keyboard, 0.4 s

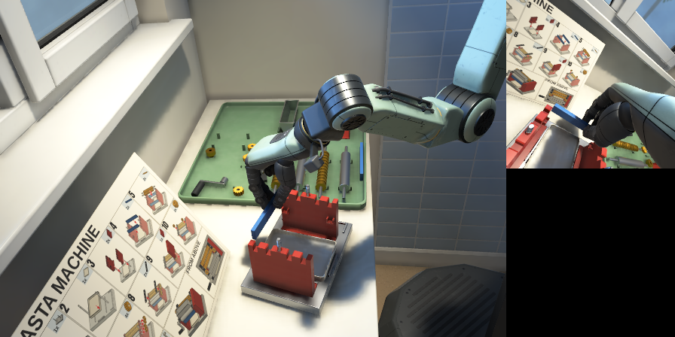R -26 570 674, -6 100 2, -88 -6 47, 1, tips 18 45 148, 30 65 150, 5 66 149, -14 51 67. Base. Camera 720, -7 59 81, 99 11 0

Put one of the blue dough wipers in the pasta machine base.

> d2 f30 k1 q1 j1 x1
